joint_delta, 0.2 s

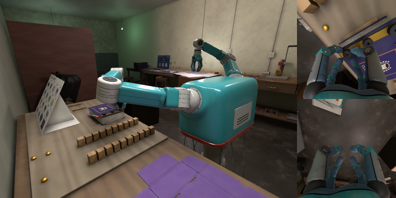R joints 110 76 -61 101 121 -115 86, 389 -292 274, 0 -1 -100, 89 -46 0, 28, tips 0 -21 123, 21 0 123, 0 21 124, -21 0 123. L joints 78 90 -61 107 -76 94 145, 427 408 89, -1 0 -100, -32 95 0, 30, tips 0 21 123, 21 0 123, 0 -22 123, -21 0 123. Torso joints 328. Base. Camera -369 755 410, 78 -56 -30, -59 -81 -1

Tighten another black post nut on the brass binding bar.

R500500500500500500500501t500500500i500500500m500499500r500500500 L497501495503498492639492t500496500i495500500m500505500r504500500 B500500500
